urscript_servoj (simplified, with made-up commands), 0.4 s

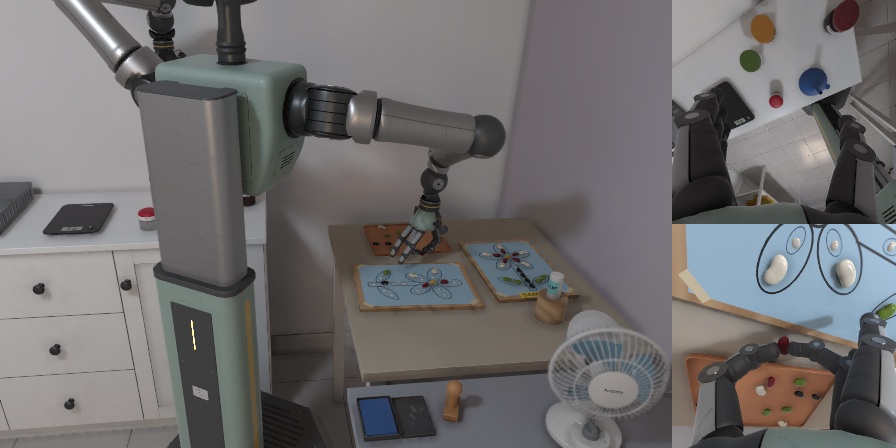R joints 73 64 -102 100 -66 -7 -18, 427 -369 37, -8 6 -100, -79 60 10, 7, tips 0 -14 128, 23 88 141, 0 11 131, -23 86 141. L joints 13 135 -5 126 -70 41 -144, 341 443 427, 0 0 -100, 0 -100 0, 126, tips 0 76 145, 23 -74 147, 0 -74 147, -23 -74 147. Torso joints 775. Base. Camera -990 -733 839, 82 37 -44, 42 -91 1
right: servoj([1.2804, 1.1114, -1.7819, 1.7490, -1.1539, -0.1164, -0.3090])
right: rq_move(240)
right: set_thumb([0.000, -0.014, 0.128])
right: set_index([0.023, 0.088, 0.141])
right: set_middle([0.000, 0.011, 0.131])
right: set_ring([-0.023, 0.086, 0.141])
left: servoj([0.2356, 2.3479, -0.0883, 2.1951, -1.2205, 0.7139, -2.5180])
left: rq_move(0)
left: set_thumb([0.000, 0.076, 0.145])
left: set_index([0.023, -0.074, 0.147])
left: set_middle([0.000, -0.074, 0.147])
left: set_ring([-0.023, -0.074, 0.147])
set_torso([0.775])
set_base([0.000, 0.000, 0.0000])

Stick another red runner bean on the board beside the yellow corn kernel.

right: servoj([1.2025, 1.3781, -1.7966, 1.9146, -1.0612, -0.1870, -0.3633])
right: rq_move(255)
right: set_thumb([0.000, -0.010, 0.127])
right: set_index([0.023, 0.087, 0.141])
right: set_middle([0.000, 0.006, 0.128])
right: set_ring([-0.023, 0.083, 0.143])
left: servoj([0.2332, 2.3480, -0.0872, 2.1943, -1.2198, 0.7131, -2.5173])
set_base([0.000, 0.000, -0.0001])
